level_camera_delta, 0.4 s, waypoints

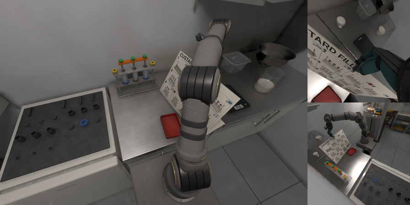R 253 427 534, -38 91 -17, 84 42 35, 0, tips 13 33 104, 20 41 105, 6 43 105. Base. Head -19 52. Camera 691, 0 78 62, 100 0 0

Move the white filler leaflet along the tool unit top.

R517509510501500499500t500499500i500501500m500501500 B500500500
